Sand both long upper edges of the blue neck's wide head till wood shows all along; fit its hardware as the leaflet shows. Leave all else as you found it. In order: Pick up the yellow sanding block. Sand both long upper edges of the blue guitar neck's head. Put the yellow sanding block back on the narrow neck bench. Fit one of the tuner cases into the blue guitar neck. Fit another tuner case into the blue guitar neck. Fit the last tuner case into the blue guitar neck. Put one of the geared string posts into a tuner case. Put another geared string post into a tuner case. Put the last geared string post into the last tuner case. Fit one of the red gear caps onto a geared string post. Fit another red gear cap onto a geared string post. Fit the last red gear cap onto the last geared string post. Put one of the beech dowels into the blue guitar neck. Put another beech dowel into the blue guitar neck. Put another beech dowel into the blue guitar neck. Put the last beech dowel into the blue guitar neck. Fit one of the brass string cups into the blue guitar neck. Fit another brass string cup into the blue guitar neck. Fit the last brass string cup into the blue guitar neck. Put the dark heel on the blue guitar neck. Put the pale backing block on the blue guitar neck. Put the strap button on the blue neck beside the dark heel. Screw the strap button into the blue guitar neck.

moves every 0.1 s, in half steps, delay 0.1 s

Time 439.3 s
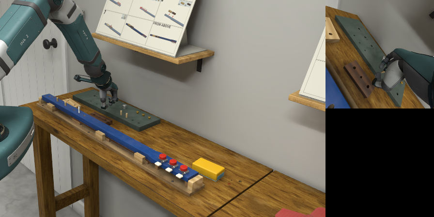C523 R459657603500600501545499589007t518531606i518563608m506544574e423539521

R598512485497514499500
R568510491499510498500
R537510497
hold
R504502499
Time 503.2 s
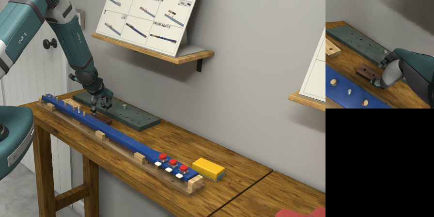C523 R445660601481597517567500574026t515518624i515576626m507543574e419538522

R499528503
hold
R500504500500500500500
hold
Rt500505500i500494500
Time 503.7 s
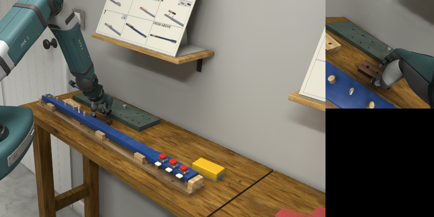C523 R445664601481597517567500575026t515518624i515575626m507543574e420541524

hold
Rt500505500i500494500
Rt500501500i500498500
Rt500507499i501491498m500500499
Rt501514497i502485496m500500497
Rt502519496i503481495
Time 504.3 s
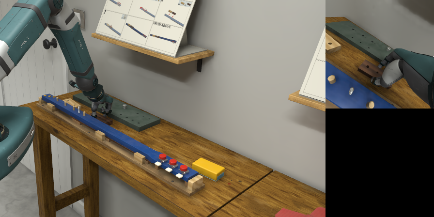C523 R445664601481597517567500575019t515522624i515570625m507543572e420541524

Rt502518495m500500497
Rt501519495i502482495m500500497
Rm500500497
Rm500500497
hold
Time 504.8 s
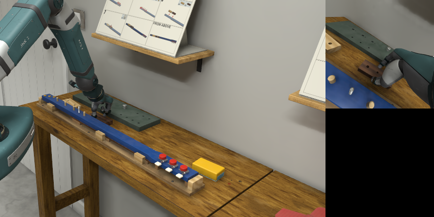C523 R445664601481597517567500575018t515523624i515570625m507543567e420541524

Rt502518496m500500497
R500490500
R500472500m500500497
R500448500
R499424498
R486414497500496500500m500501499
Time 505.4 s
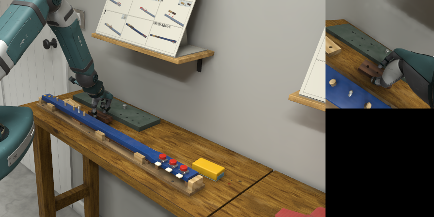C523 R445657601481597517567500575019t515522624i515570625m507543564e418534519

R458420494500492500500
R428442490498488501500
R409468486498484501500
R399490485500482500500
R393498487500480500500
